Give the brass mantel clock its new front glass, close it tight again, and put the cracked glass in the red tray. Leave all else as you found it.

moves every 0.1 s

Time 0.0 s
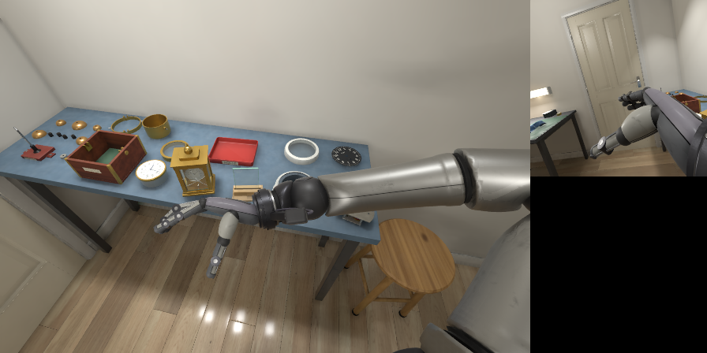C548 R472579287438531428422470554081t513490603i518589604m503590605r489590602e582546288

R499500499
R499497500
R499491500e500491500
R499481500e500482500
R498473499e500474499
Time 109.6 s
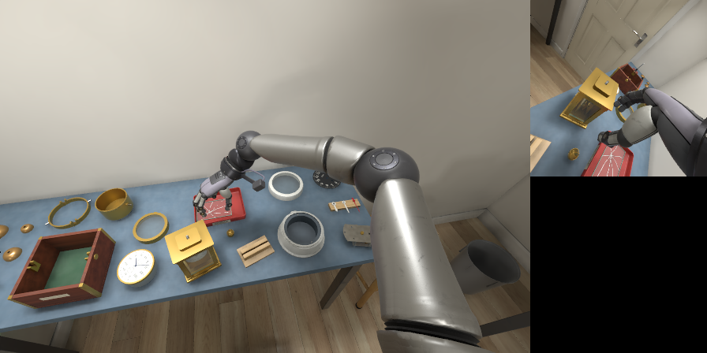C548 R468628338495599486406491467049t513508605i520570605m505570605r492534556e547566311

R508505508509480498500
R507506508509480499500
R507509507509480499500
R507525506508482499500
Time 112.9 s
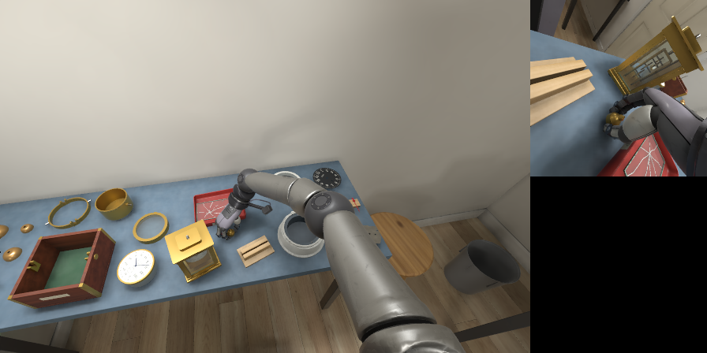C548 R473669343500600500423500436018t513523604i520553605m505554605r492534554e530591309

Rm500497499
Rr500500498
Ri499495499m500496499r500500498
Rr500500498
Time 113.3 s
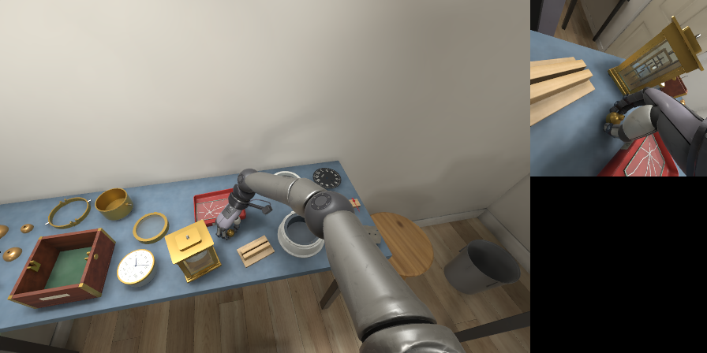C548 R473669343500600500423500436018t513523604i520553605m505554605r492534552e530591309

Ri499494498r500500498
Rr500500498
Rr500500498
Rt501510497r500501498
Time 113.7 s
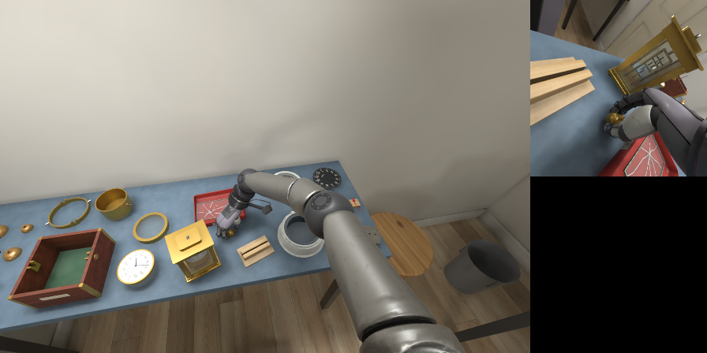C548 R473669343500600500423500436017t513523605i520553605m505554605r492534549e530591309

R500497499
R500489499
R500478499m500496498r500501499
R499463499e515477506
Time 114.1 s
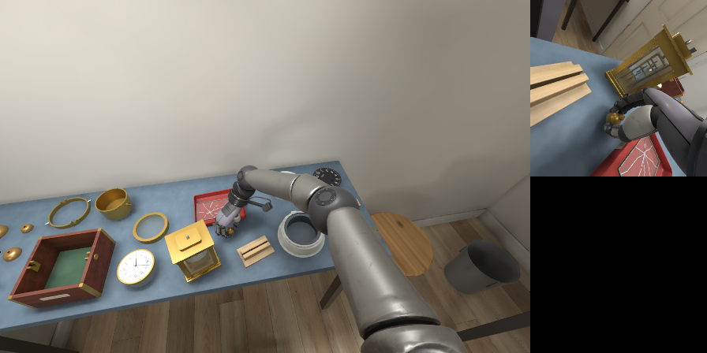C548 R473664343500600500423500436017t513523604i520553605m505554605r492535548e532589310

R499451499e518471506
R499443499
R499439498
R495439493
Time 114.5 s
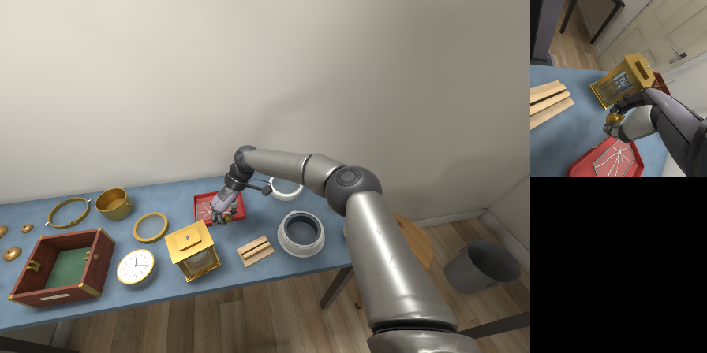C548 R472645343500600501423500436017t513523604i520553605m506554605r492536547e538577311

R488442486
R479451475
R471459466
R466465460
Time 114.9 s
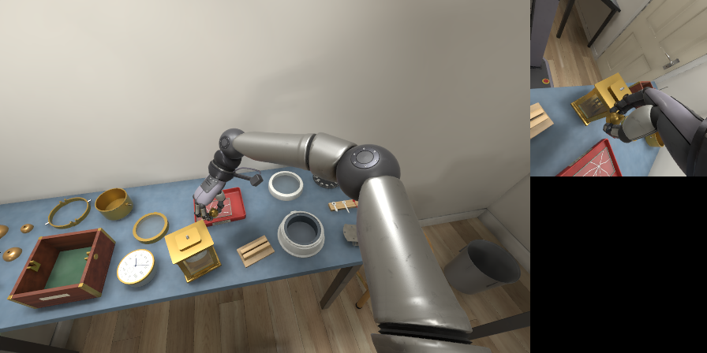C548 R465628334500600501423500436017t513523604i520553605m506554605r492536547e540565311

R464468459
R466477461e487485497
R471487466
R481502477
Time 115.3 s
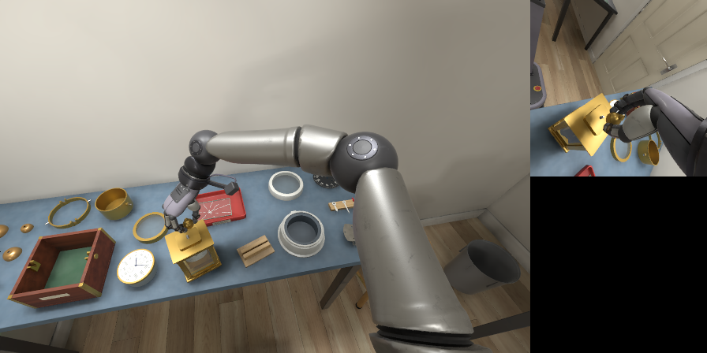C548 R454620321500600500423501436017t513523604i520553605m506554605r492536547e536558310

R490511489
R496512496
hold
hold
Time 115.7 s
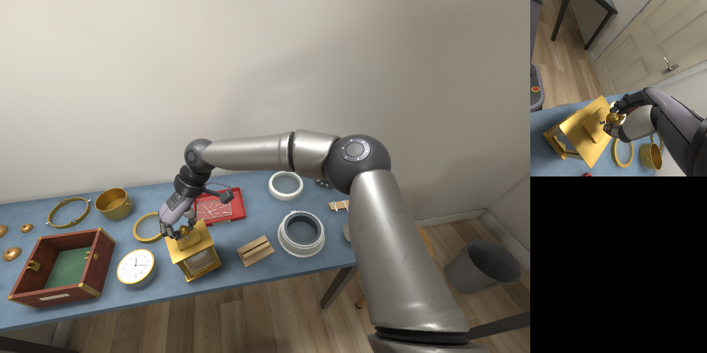C548 R452624319500600500423500436017t513523604i520553605m506554605r492536547e534560310

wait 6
R500500500
R500503500
R500505499
R500506499
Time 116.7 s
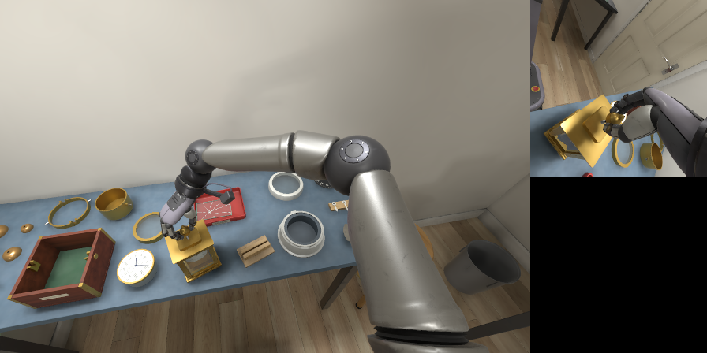C548 R452625320500600500423500436017t513523604i520553605m506554605r492536547e534560310

R499505499
R499505499
R499505499
R500506499
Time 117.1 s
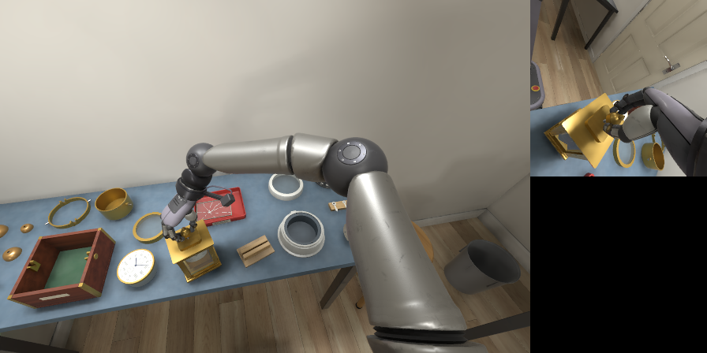C548 R452627320500600500423500436017t513523604i520553605m506554605r492536547e533561310

R500506499
R500506498
R500499499
R499497500
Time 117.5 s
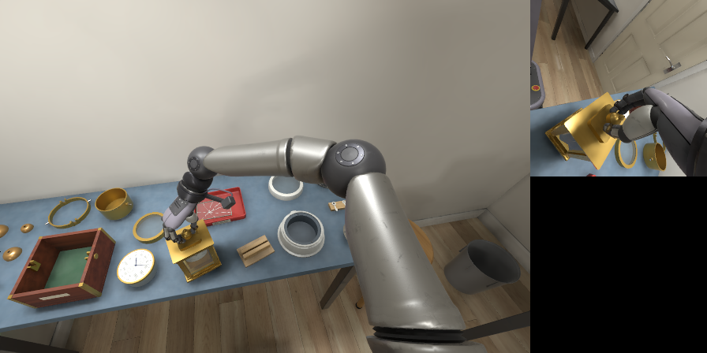C548 R452629320500600500423500436017t513523604i520553605m506554605r492536547e533562311

hold
hold
hold
hold
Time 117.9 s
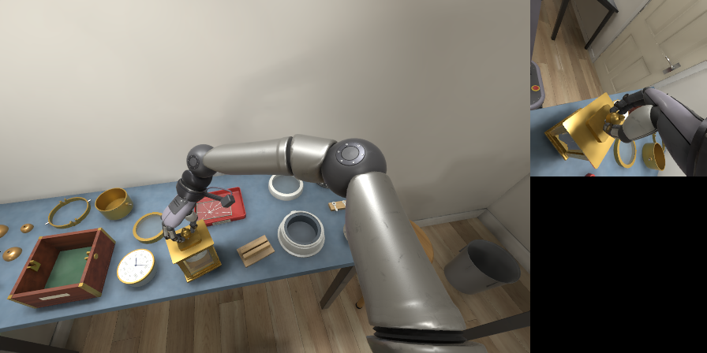C548 R452628320500600500423500436017t513523604i520553605m506554605r492536547e533562310

R500497499
R500495499
R500495499
hold
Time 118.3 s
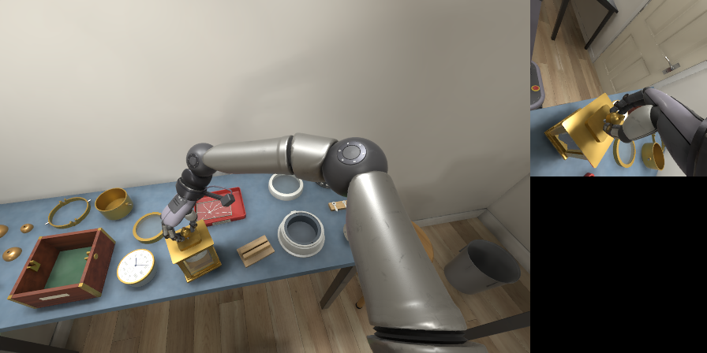C548 R452627320500600500423500436017t513523604i520553605m506554605r492536547e533561310

hold
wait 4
R499500499
R499501498
hold
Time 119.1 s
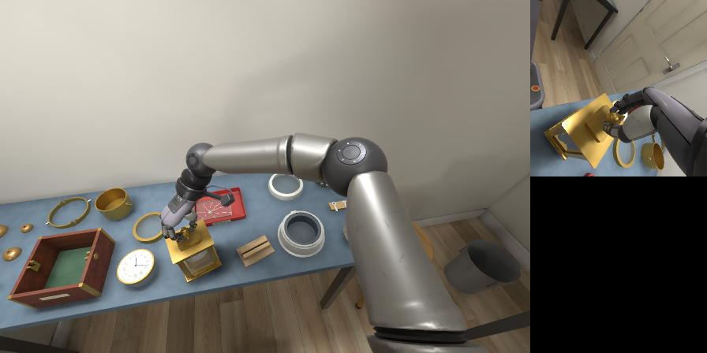C548 R452627320500600500423500436017t513523604i520553605m506554605r492536547e533561310

R499500498
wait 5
R500500499
R500502499
R500503499
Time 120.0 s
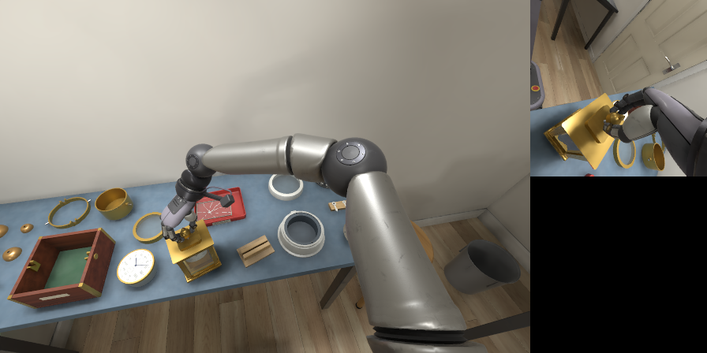C548 R452627320500600500423500436017t513523604i520553605m506554605r492536547e533561310

R500504499
R499504499
R499504499
R499503499
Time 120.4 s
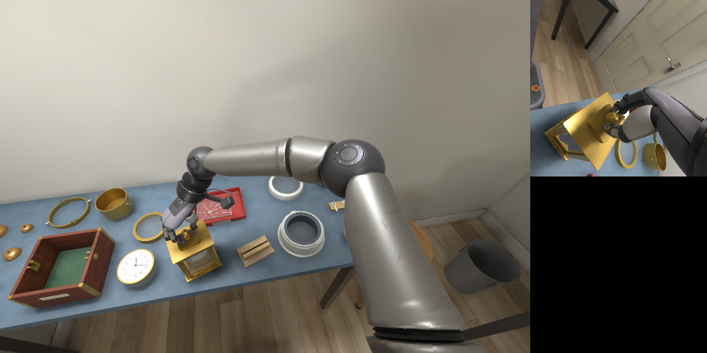C548 R452629320500600500423500436017t513523604i520553605m506553605r492536547e533562310

hold
R499500499
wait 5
R499501499t500505499i500497499m500498499
Rt499500500i500499500m500499500
Rt500499500i500502500m500502500
R497500499t500498500i500503500m500503500
R488500501t500497500i500504500m500505500
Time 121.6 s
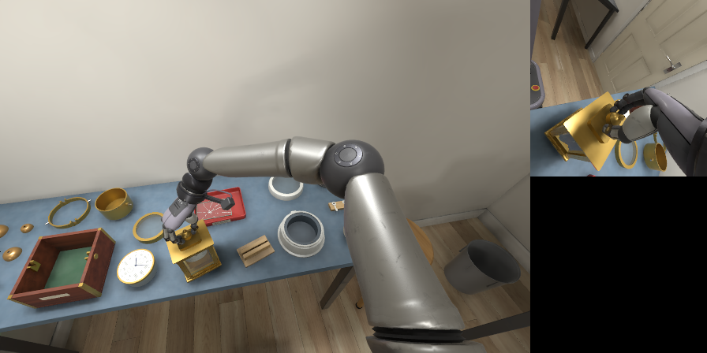C548 R452629320500600500423500436021t513521604i520554605m506555604r492536547e532563311

R480499501t500497500i500504500
R486499499t500498499
R499499495t500501499
R509499491
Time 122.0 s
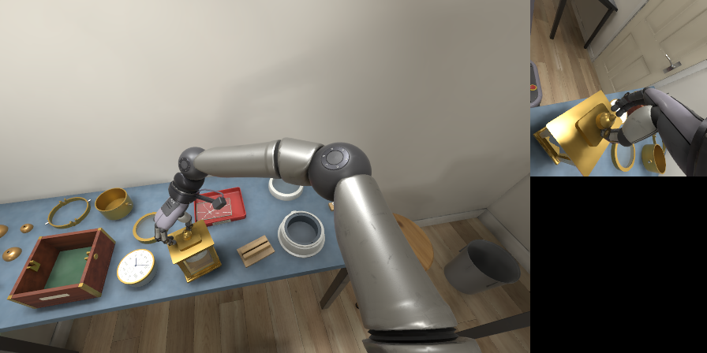C548 R447630320500600500423500436030t513515604i520558605m506558604r492536547e529563310

R512499487
R510499484t504503500
R507499483t505505500
R510499490t505507500
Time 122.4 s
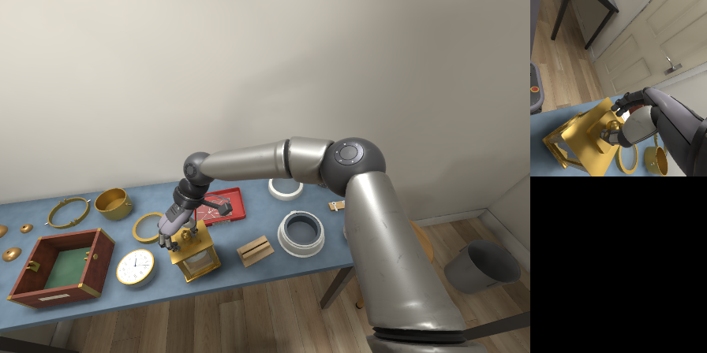C548 R451629315500600500423500436032t513514604i520558605m506558604r492536547e533561310

R515499500t503507500
R519500510t500502500i500502500m500501500r500499503
R517500513t498500500m500502500r500499504
R506500512t497499500r500498505
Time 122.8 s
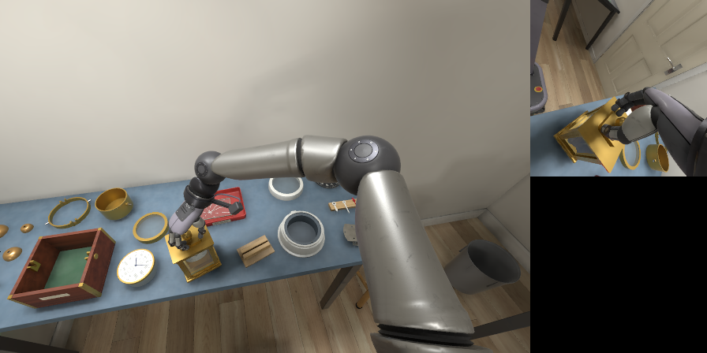C548 R457629317500600500423500436028t515519604i520560605m506560605r492535550e538561310

R494499510t498499500r500499505
R486499513m499499500
R484500517m499497500
R487500520m499495500
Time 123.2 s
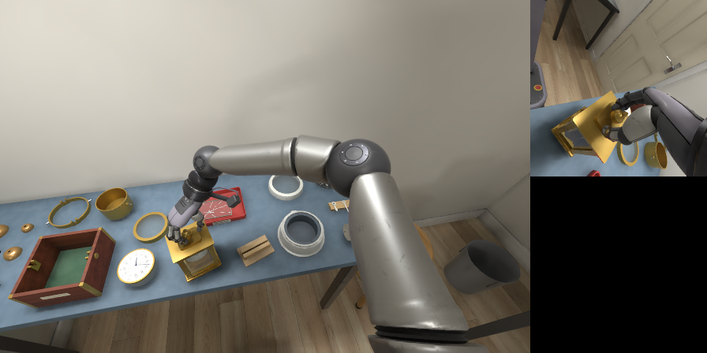C548 R454629322500600500423500436032t513519604i520562605m506564606r492534555e534563311

R490500518m499494499
R489500508i499495500m500498500
R486500497i499493499
R484500486i499494499m500501500
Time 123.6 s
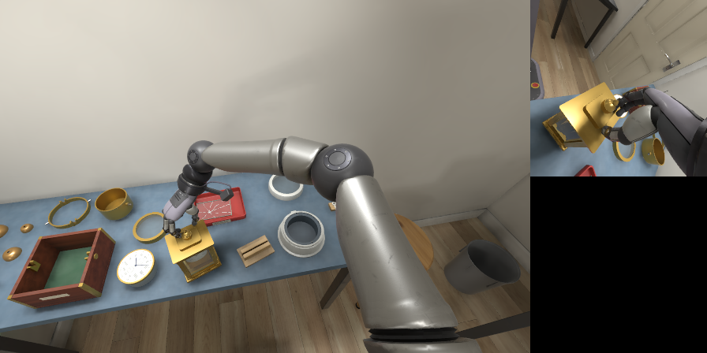C548 R450630325500600500423500436029t513518604i520561605m505560605r492534555e529564310

R485499482i500499500
R495499483m500501500
R506499487i500502500
R512499490i500501500e516498502
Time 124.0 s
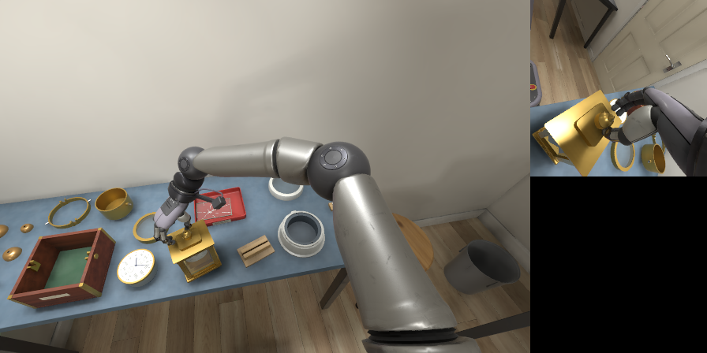C548 R448629320500600500423500436029t511518604i520560605m505560605r492534555e529563310

R513500487e516499502
R510499483t505501501e513497501
R507499482e510495500
R509499490t506505500e510496500
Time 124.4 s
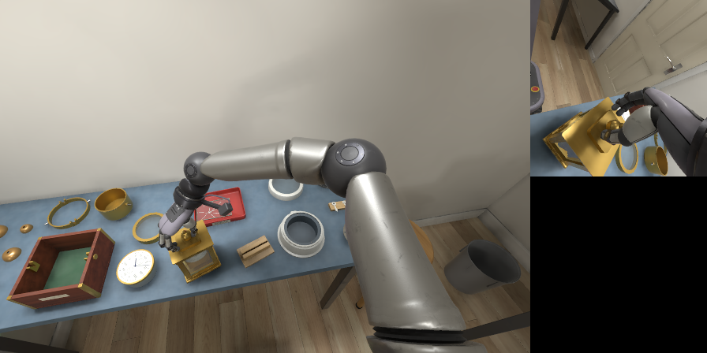C548 R451629315500600500423500436034t512514605i520561605m505560605r492534555e533562310

R514500500t504506499
R519500509t500502499r500500501
R518499513t498500500
R507499512
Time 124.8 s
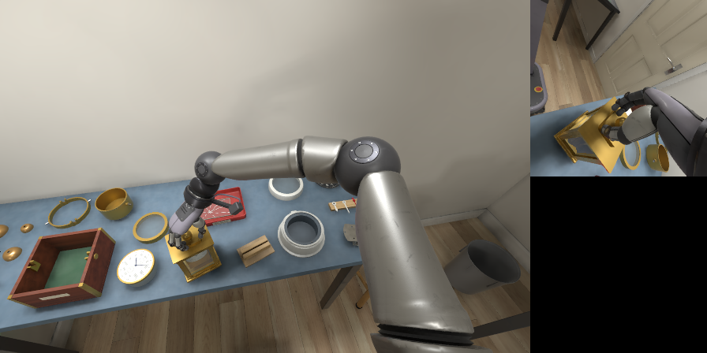C548 R457629317500600500423500436029t514519604i520561605m505560605r492534555e538561310

R494499511
R486500513
R484500517m499496499
R487500519
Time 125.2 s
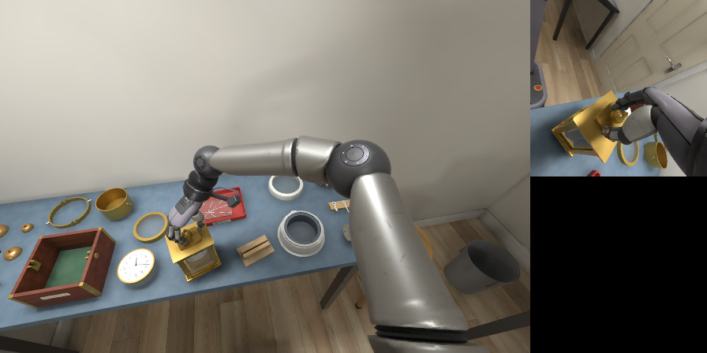C548 R454629322500600500423500436033t513518605i520562605m506565606r492534556e534563311

R490500518m499494499
R489500509i499495500
R486500497i499493499m500501500
R483499486i499493499
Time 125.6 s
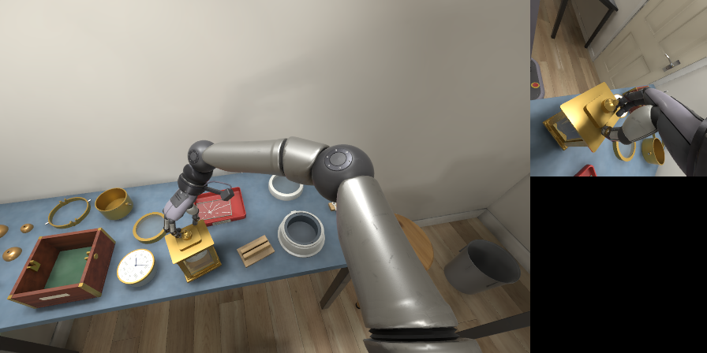C548 R450630325500600500423500436030t513518605i520561606m505559605r492534556e529565310

R485499481i500498500
R494499483i500501500
R505500487
R512499490
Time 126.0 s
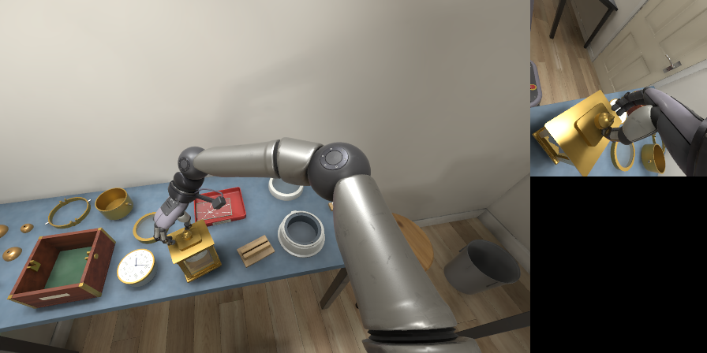C548 R448629320500600500423500436030t511518605i520560605m505561605r492534556e529563310

R513499487
R510499484t505501500
R507500482t506503500
R510500490t506506499
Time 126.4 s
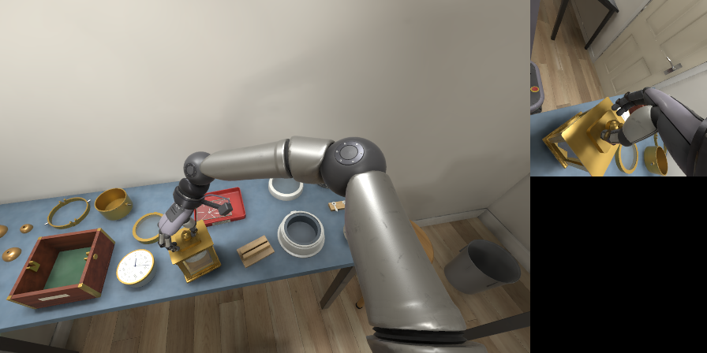C548 R451629315500600500423500436035t512513605i520560605m505561605r492534556e533561310

R515500500t504507499
R518499509t500502500
R517499513t498500500
R506499512t498499500
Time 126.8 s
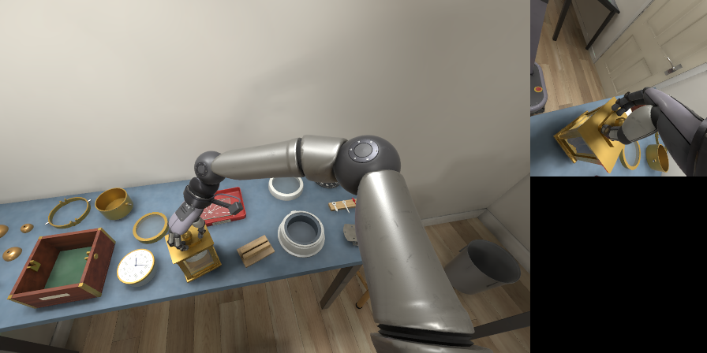C548 R457629317500600500423500436029t514519604i520560605m505561605r492534556e538560310

R494500511
R486500513
R485500516m499495499
R487500519m499494499
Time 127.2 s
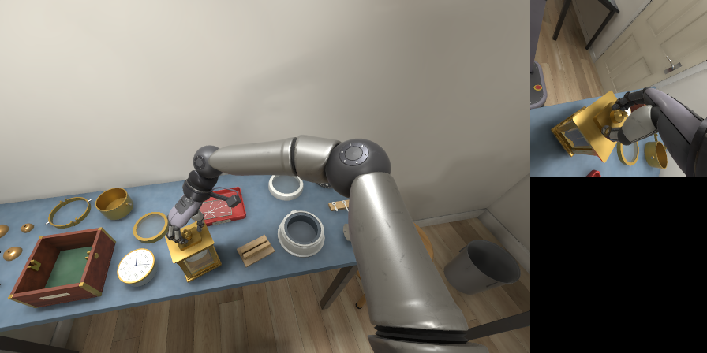C548 R454629322500600500423500436032t513518604i520562605m506564606r492534556e534562311

R490500518m499494499
R489500509i499495500m500498500
R486500497i499493499m500501500
R484499486
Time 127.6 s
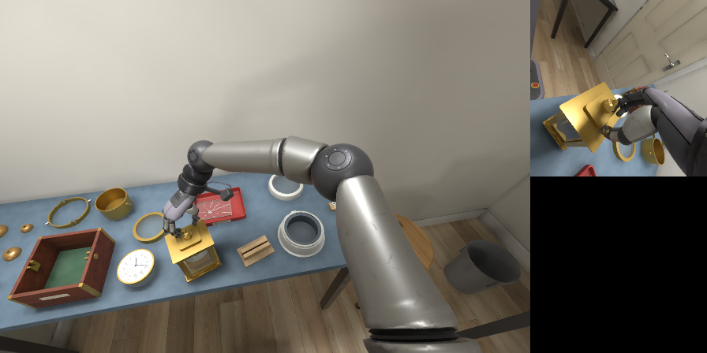C548 R450630325500600500423500436029t513518604i520561605m505559605r492534556e529564310

R485499481i500499500
R495499483
R506500487i500501500e511500502
R512499490i500501500e516498502
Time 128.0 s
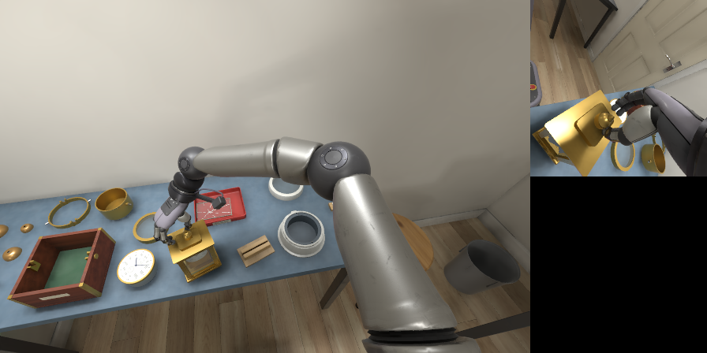C548 R448629320500600500423500436029t511518604i520560605m505561605r492534556e529563310

R512499487
R509499483
R506499483t506503500
R504499497t506506500
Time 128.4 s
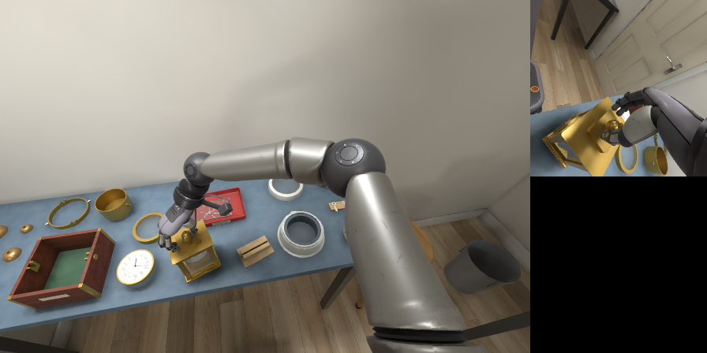C548 R451630315500600500423500436035t511513604i520561605m505561605r492534556e533562310

R502500513t504507500
R501500517
Rt500503500
R500499503t498499500
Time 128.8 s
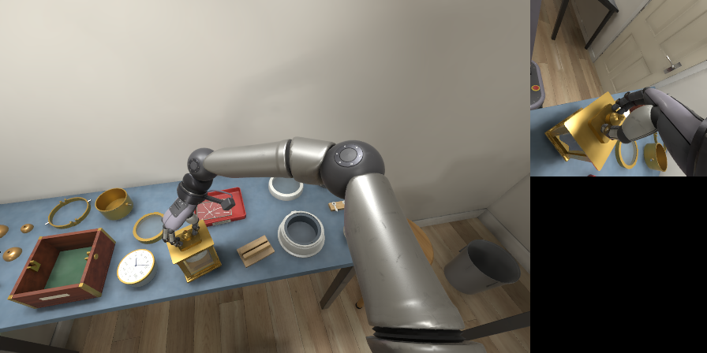C548 R452630320500600500423500436028t515520604i520561605m505561605r492534556e533563310

R500499499t497498500
hold
hold
hold
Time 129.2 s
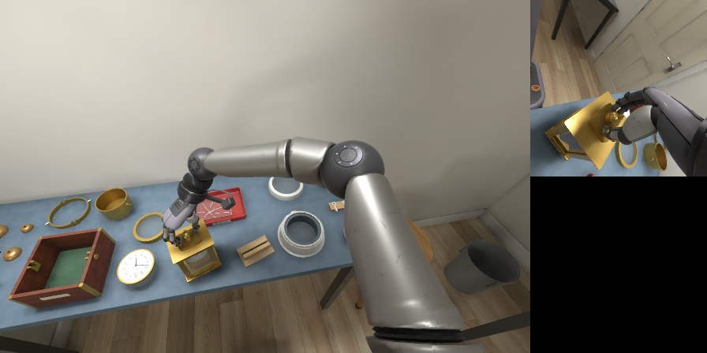C548 R452630320500600500423500436029t513518604i520561605m505561605r492534556e533563311

R488500500
R479500500
R484501497
R498500494
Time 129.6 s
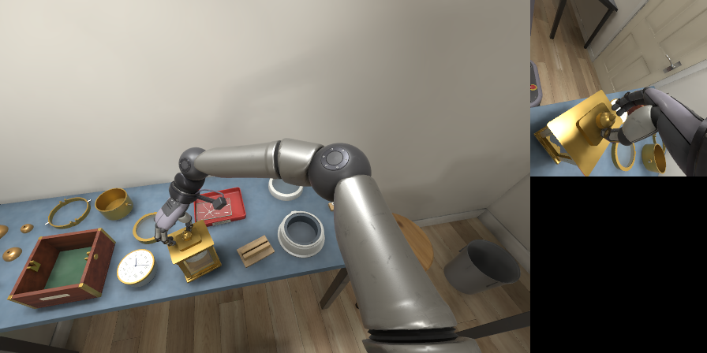C548 R447630320500600500423500436032t512516605i520561605m505561605r492534556e529564310

R509500490
R512499487t502503500
R510499483t505504500
R508499482t506506500
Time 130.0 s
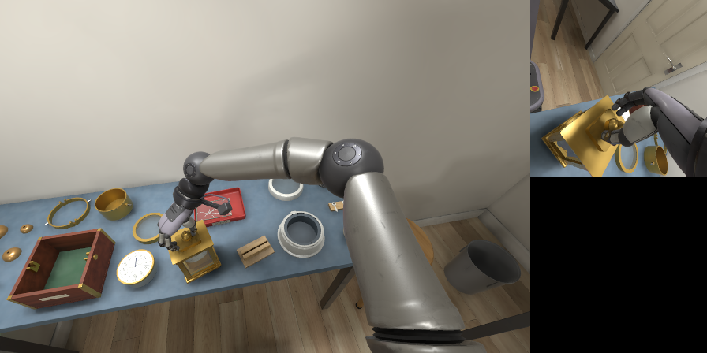C548 R451630316500600500423500436035t510513605i520561605m505561605r492534556e532562310

R510500490t506508499
R515500500t504508499
R518500510t500502500
R517499513t498498500
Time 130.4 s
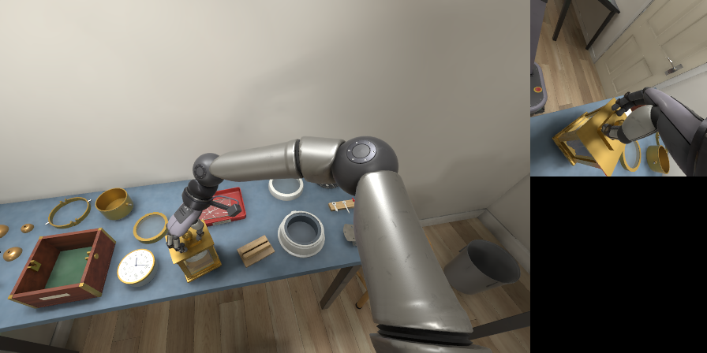C548 R456630317500600500423500436028t514520604i520561605m505561605r492534556e537561310

R506499512
R494499510
R486500512
R485500516
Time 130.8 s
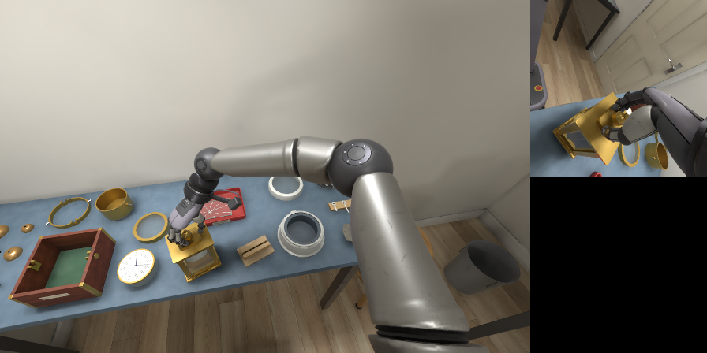C548 R455630321500600500423500436032t513518604i520561605m506564606r492534556e536562311

R487500520m499495499
R490500518
R489500509i499495500m500498500
R486500497
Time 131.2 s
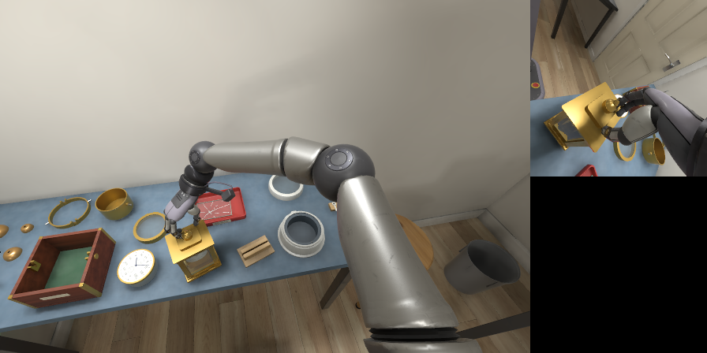C548 R451630325500600500423500436030t513518604i520562606m505560605r492534556e530565311

R484499486i499494499m500501500
R485499481i500499499
R495499483i500501500
R506500487
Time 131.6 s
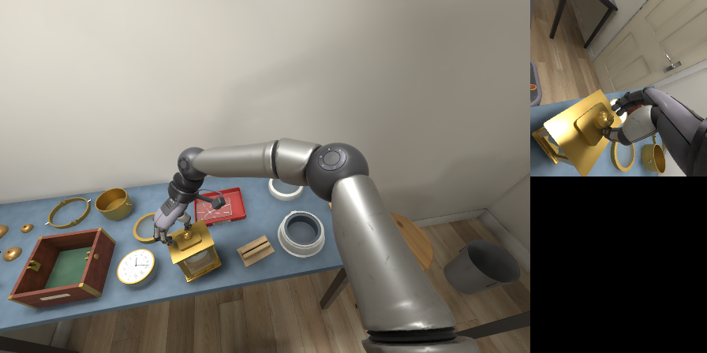C548 R447630320500600500423500436030t512518604i520560605m505561605r492534556e528564310

R512500489
R513500487
R510499483t505501501
R507499482t506504501e512497500
